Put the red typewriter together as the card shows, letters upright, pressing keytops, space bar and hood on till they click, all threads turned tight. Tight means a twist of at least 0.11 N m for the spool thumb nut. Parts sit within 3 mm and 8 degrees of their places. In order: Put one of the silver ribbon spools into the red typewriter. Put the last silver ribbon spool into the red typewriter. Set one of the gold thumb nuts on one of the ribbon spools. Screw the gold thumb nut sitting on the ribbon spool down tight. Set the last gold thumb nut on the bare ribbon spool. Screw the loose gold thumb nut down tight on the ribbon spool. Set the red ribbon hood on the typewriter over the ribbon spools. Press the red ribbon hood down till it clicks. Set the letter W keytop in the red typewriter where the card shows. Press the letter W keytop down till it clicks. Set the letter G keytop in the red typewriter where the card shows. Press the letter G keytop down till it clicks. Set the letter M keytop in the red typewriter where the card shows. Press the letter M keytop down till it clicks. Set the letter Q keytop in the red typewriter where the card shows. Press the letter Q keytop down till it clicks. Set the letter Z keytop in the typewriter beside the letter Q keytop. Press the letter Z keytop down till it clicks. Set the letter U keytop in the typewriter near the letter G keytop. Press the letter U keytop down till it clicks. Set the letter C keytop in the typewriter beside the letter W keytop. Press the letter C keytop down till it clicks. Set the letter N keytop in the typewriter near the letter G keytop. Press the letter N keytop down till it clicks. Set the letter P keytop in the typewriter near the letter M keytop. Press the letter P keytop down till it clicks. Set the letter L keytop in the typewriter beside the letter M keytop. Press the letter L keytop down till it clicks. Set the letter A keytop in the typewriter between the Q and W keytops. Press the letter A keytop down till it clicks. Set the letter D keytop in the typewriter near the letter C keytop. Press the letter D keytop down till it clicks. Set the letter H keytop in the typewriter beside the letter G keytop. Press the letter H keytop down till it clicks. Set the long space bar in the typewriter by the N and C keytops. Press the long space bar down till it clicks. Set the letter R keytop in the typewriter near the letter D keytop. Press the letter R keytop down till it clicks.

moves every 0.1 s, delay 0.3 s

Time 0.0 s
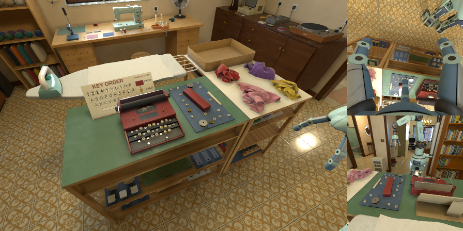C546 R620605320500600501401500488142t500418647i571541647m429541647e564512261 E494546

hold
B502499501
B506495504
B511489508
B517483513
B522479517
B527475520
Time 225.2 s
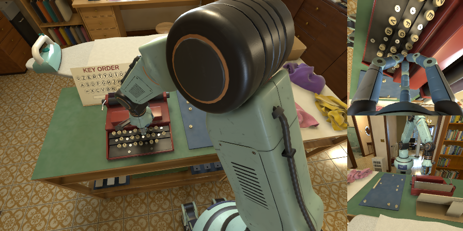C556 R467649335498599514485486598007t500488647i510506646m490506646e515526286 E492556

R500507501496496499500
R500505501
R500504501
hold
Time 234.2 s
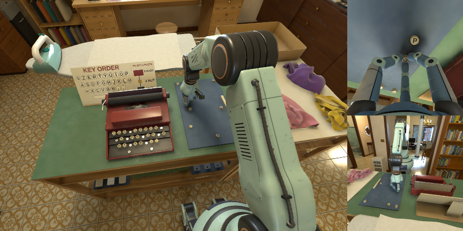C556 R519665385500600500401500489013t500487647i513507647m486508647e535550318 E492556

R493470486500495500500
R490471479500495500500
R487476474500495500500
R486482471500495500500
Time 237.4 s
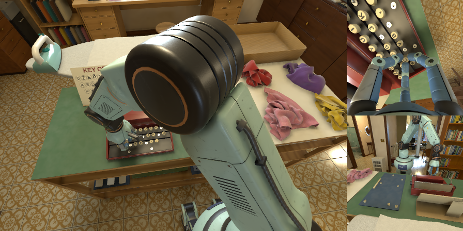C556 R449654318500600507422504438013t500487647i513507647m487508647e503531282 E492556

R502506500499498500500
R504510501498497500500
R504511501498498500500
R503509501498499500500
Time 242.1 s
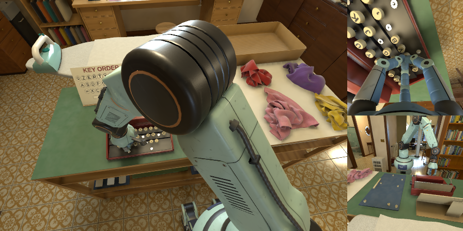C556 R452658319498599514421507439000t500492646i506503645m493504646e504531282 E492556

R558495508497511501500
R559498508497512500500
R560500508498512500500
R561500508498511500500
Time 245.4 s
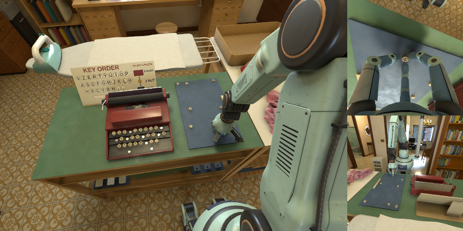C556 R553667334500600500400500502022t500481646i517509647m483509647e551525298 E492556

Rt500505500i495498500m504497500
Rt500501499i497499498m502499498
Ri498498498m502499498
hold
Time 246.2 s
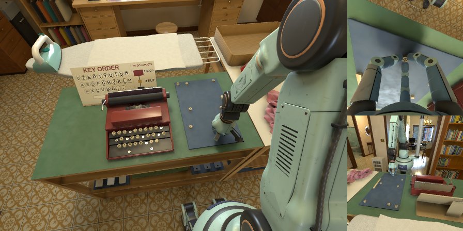C556 R553667334500600500400500503013t500485646i512507647m487508646e551525298 E492556

R500493500
R499486500500499500500
R497479500500497500500
R490474499500494500500
R482473497501492500500
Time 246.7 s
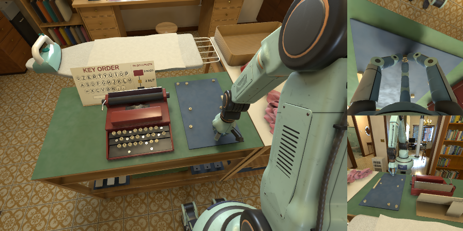C556 R553664334500600500400500502013t500485646i512507647m487508646e551523295 E492556

R473479496501492500500
R467485495500492500500
R464492495500492500500
R462496495501492501500
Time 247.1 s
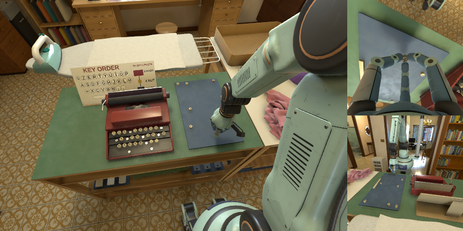C556 R547653333500600502400500493013t500485646i512507647m487508646e548516286 E492556

R462499495501492501500
R461500495501491501500
R461500495500491500500
R462500495500492500500
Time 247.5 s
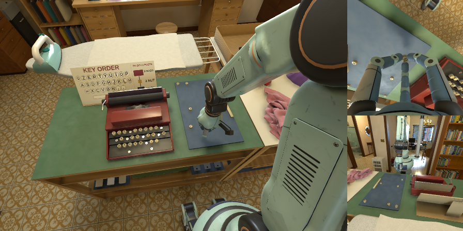C556 R531650330500600502402501481013t500485646i512507647m487508646e542515282 E492556

R463501495501492501500
R462500494501492501500
R462500494501492500500
R462500495501492500500m502498499
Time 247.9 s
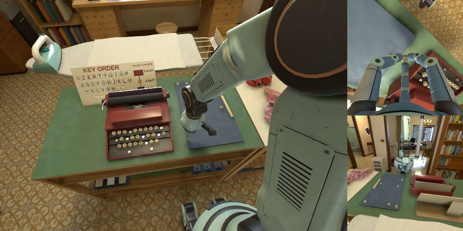C556 R514650328500600503405501468013t500485646i512507647m487508646e536516282 E492556

R462500495500492501500
R462500495500492501500
R462501494501491500500m502499499
R461501495501491500500
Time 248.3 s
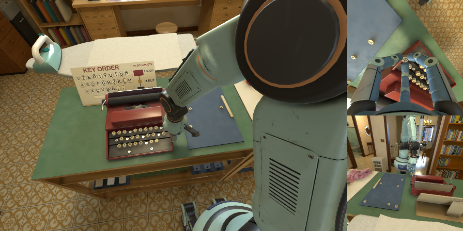C556 R497650325500600505410502457013t500485646i512507647m486507646e528518282 E492556

R463501495501492500500
R465501495501493500500
R472504496501494501500
R480508497500495501500
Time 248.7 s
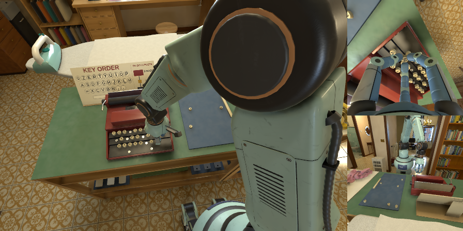C556 R480650323500600506416503445013t500485646i512507647m486507646e520521282 E492556

R489509498500496500500
R496507500
R500504500
hold
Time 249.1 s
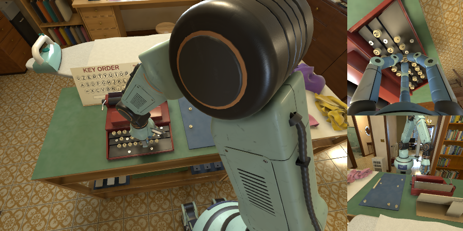C556 R469653321499600507422504438013t500485646i512507647m486507646e514524283 E492556

hold
hold
R500505501499499500500
R501511501498499500500
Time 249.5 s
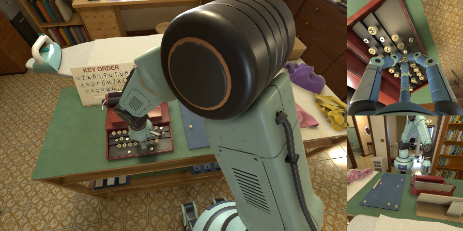C556 R468654321499600507422504437013t500485646i512507647m486507646e513525283 E492556

R501512500498499500500
R500509500
R500506500499500500500
R500504500499500500500
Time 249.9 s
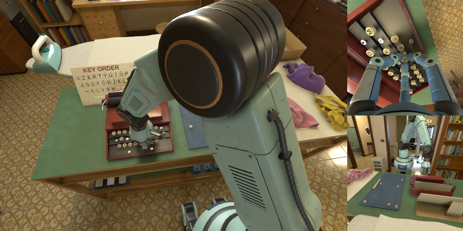C556 R469658321499600505423502436013t500485646i512507647m486507646e512527285 E492556

R500502501
Ri499498499m502500500
R500501500
hold
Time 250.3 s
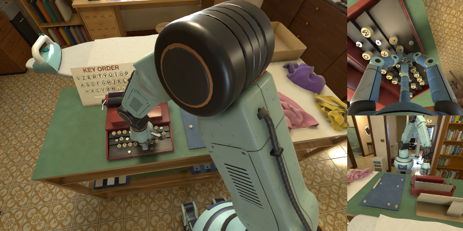C556 R469659321499600504423502436013t500486646i512507647m486507646e511528287 E492556

hold
hold
hold
hold
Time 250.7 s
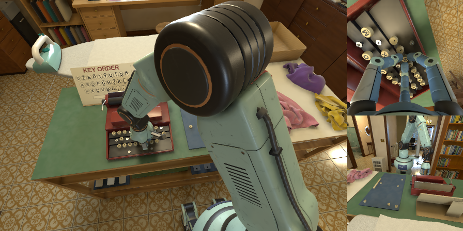C556 R468659321499600504423502436013t500486646i513506647m486507647e511528287 E492556

R501500499i499499500
Rt500501500i499500500m501500500
Rt500498500i502501500m498501500
R500499499t500497500
R500497499
R501495499501500500500
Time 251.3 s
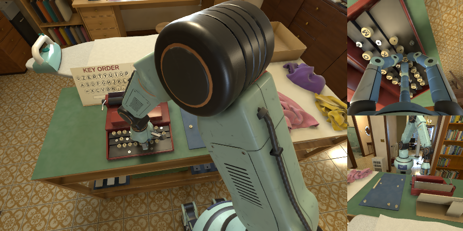C556 R469659321499600504423502436014t500486646i513507647m486507647e511528286 E492556

R501495500m499501500
R500496500502501500500i501501500
R499497500m500501500
R499498500501501500500i501501500
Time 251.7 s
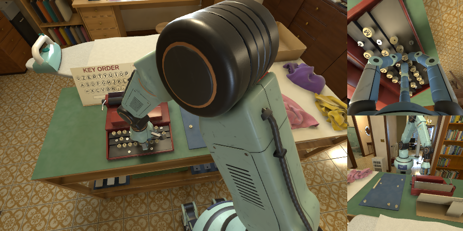C556 R469658321499600505423502436018t500483646i514507647m484508647e512527286 E492556

Rt500499501
Ri500501500
hold
hold
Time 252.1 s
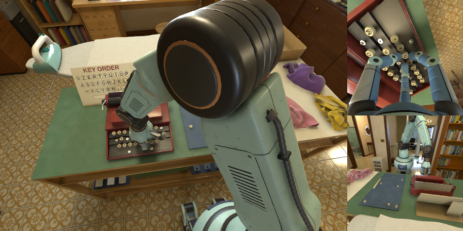C556 R468657321499600507422503437020t500482647i515509647m484509647e512526285 E492556

R500501501502500501500t500506500i495498500m505498500
R500501501503500501500
R500501501503500500500t500506500i495497500m505497500
R500501502503500500500t500506500i495497500m505497500
R500501502503500501500t500506500i495497500m505497500
R500501501503500501500t500506500i495497500m505497500
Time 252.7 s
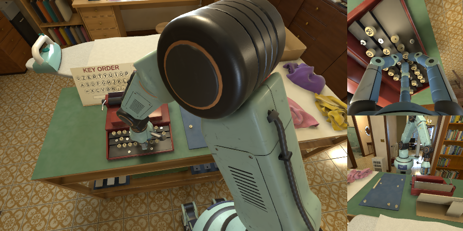C556 R468657321498600509422505437011t500487647i512507647m488507647e512526284 E492556

R500503500t500505499i495497499m505497499
R500506500t500505498i494496497m506496497
R500508500t500506497m507496496
R500511500i495496497
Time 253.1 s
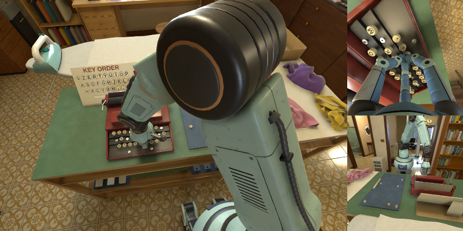C556 R468658322497599514422507438000t500493648i507505648m492505648e512526284 E492556

R500513501
R500515501t500508496i494496498m508496495
Rt500512494i489493495m513493492
R500514502t500514493i486492493m516491490
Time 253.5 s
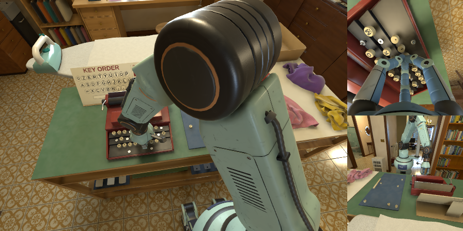C556 R468659322497599514422506438000t500493648i505503645m493504647e511527285 E492556

hold
hold
R500508501t500511494i490493494m514493491
R501502502499502499500t500501497i499499499m504498496
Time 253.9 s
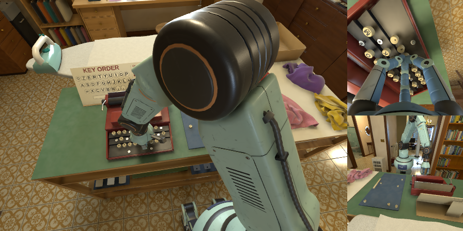C556 R468659322497599514422507438000t500493647i504503645m493504647e511527285 E492556

R503489503499512501500t500491499i510505501m494504499
R508475504498525503500t500487500i513506502m490506500
R523469508497536504500
R537472514497544505500
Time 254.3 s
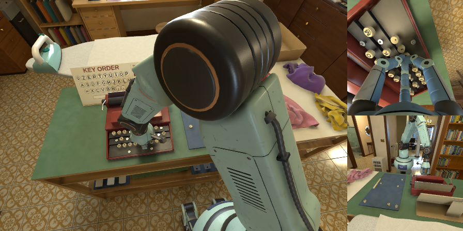C556 R469657322498599514417506444001t500491646i506504645m492504646e513525283 E492556

R545483521497548505500i503502500
R548494527497549504500
R548499532497550503500
R544500536497549503500
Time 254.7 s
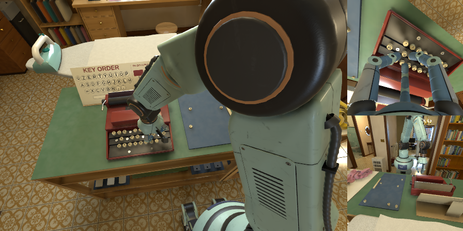C556 R483646328498599510400497503023t500480647i517509647m483509647e524519281 E492556

R540500541497549503500
R538501544497549502500
R535502546498549501500
R533504547498550501500
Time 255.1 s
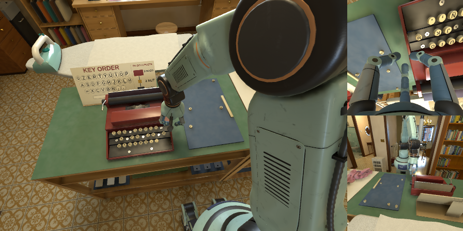C556 R503646344498600506431495572024t500480647i518510646m483510647e532520288 E492556

R530510545498548501500
R526518542498546500500
R518525530499540500500
R510529516499532500500
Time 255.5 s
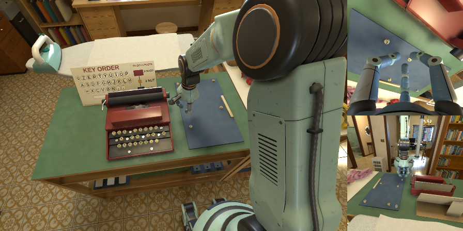C556 R517648364499600502498498600024t500480647i518510646m483510647e536528300 E492556

R504523506500520500500
R501515501500510499500
R500507500
hold
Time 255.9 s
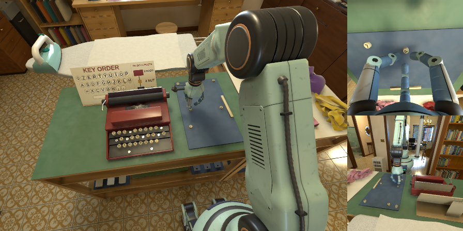C556 R522659373499600500545501589024t500480647i518510646m483510647e537538310 E492556

hold
hold
R499505500
R498511500
R498512500
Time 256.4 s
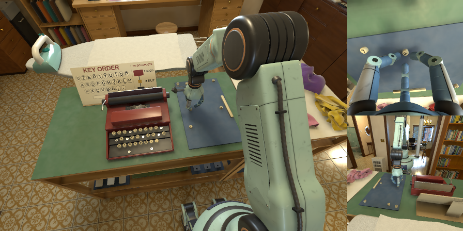C556 R522660373500600500547500588024t500480647i518510646m483510647e537540311 E492556

R499510500
R499508501501500501500
R499506501
hold
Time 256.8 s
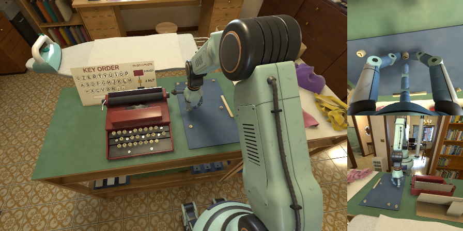C556 R522665373500600500547500588024t500480647i518510646m483510647e536542313 E492556

R500501500
hold
hold
Rt500506500i496498500m505498500
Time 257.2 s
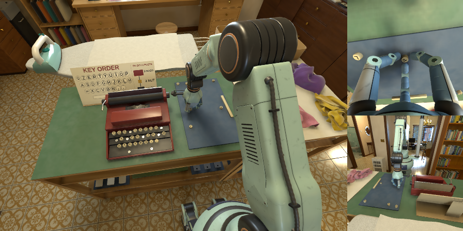C556 R521667374499600500547500588024t500480647i518510646m483510647e536543313 E492556

hold
Rt500506500i496498500m505497500
R500500500500501500500t500506500i496497500m505497500
Rt500504500i496497500m505497500
Rt500502498i498499498m503498498
R500500500500499500500i498499498
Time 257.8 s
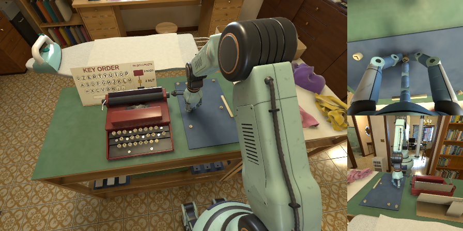C556 R521667374499600500547500588014t500486647i514508647m487508647e536543313 E492556

Rt500502498
hold
hold
R500497500
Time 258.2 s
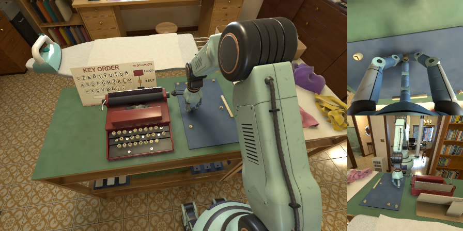C556 R521666374499600500547500588013t500487647i514508647m488507647e536543313 E492556

R500493500500499500500
R500488499500494500500
R499483497501488500500
R498479493501479500500
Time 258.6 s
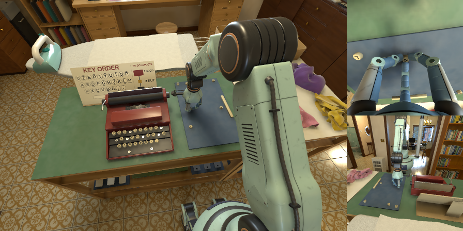C556 R521665374499600500547500588013t500487647i514508647m488507647e536542313 E492556

R497478487501472499500
R495479482502469499500
R493482478502468499500
R492486475502467499500
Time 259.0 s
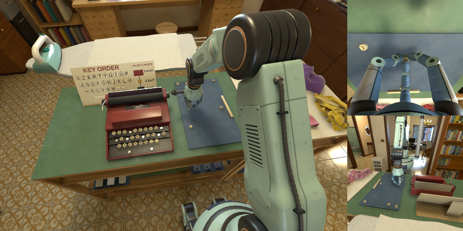C556 R521658371499600502524498597013t500487647i514508647m488507647e537535307 E492556

R492490474501468499500
R491492473501468499500
R491493473502468498500
R490494473502468498500
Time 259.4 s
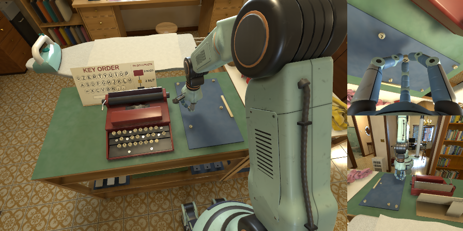C556 R518651361499600505475495597013t500487647i514508647m488507647e537526298 E492556

R490495473502467498500
R489496473502468498500
R487497474502468497500
R485498475502468497500
